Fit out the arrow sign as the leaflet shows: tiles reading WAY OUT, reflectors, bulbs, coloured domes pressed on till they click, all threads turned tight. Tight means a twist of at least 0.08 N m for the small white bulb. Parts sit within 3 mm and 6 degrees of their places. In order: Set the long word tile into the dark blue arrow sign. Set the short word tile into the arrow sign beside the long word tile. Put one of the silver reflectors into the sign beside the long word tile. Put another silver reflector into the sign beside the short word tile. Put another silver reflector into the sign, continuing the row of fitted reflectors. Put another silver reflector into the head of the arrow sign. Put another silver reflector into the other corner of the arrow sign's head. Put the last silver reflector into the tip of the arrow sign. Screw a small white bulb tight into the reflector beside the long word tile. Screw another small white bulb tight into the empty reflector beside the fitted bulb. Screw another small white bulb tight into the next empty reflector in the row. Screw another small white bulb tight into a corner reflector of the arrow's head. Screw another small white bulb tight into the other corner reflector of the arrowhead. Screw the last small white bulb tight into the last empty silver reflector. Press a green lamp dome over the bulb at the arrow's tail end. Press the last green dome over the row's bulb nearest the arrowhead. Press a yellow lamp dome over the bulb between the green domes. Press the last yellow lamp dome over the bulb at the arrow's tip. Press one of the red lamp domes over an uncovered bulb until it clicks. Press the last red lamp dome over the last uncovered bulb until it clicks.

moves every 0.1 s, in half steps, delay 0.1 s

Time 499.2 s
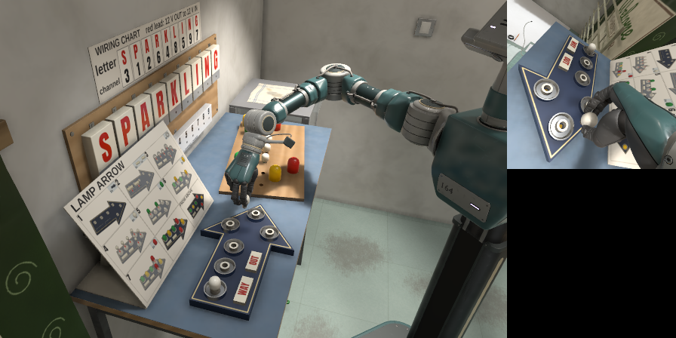C533 R500666463500600500456500410019t515529624i524563625m506564625r490542556l478541551e567603537

R475500388500472500500
R476500386500472500500
R475500388500472502500
R475502392500472502500
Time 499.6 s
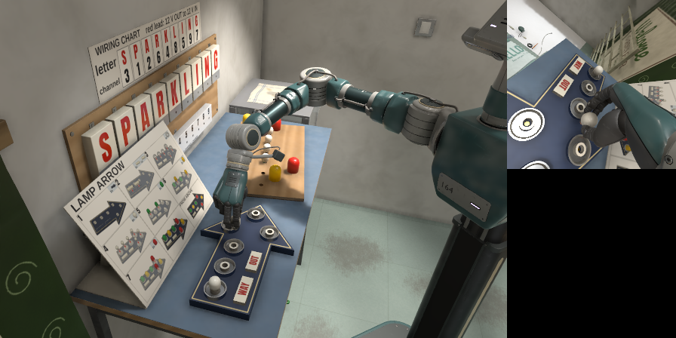C533 R494666440501600500475501403019t515529624i524563625m506564625r490542556l478541551e550602521

R477504398500472500500
R483514419500472500500e457496423
R488518441498474502500e470494440
R494512470498484502500e488506469
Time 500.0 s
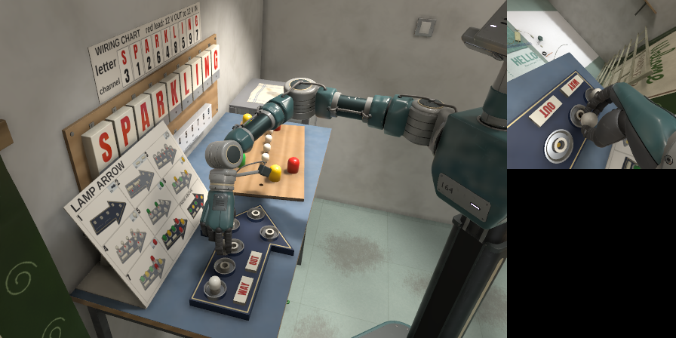C533 R489668419501600501496501400019t515529624i524563625m506564625r490542556l478541551e538603501

hold
hold
hold
hold
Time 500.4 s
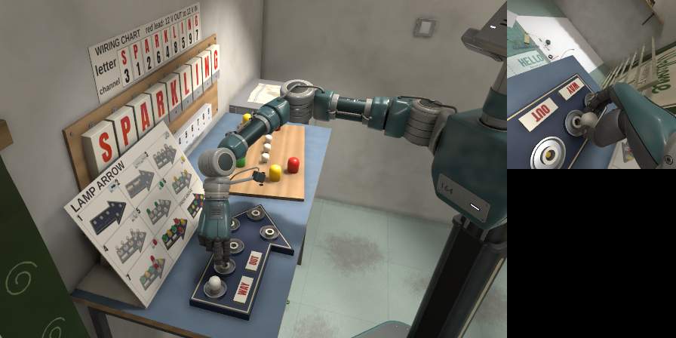C533 R487670415500600500504500400019t515529624i524562625m506564625r490542556l478541551e536603497

hold
R504500500
R506500500
hold
hold
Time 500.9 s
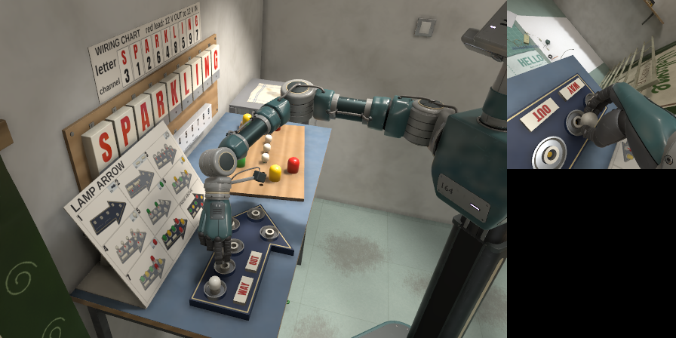C533 R488670416500600500503500400019t515529624i524562625m506564625r490542556l478541551e536603497

hold
R506502498
R510504499
R508506499
R504508498
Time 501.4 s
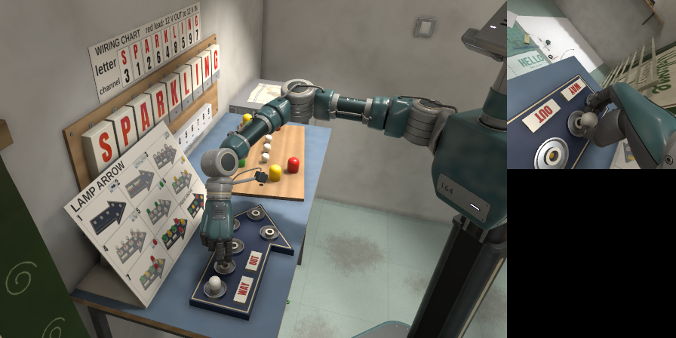C533 R489670416500600500503500400019t515529624i524562625m506564625r490542556l478541551e536603498

R502510498
R502510498
R502510498
R502510498
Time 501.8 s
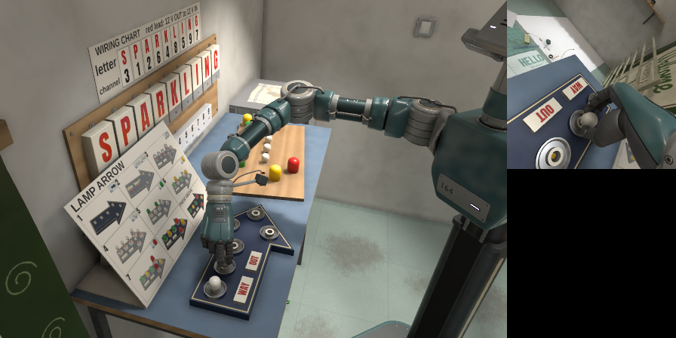C533 R489672416500600500503500400019t515529624i524562625m506564625r490542556l478541551e536604498

hold
hold
R502502500500504500500
R502502500500510500500
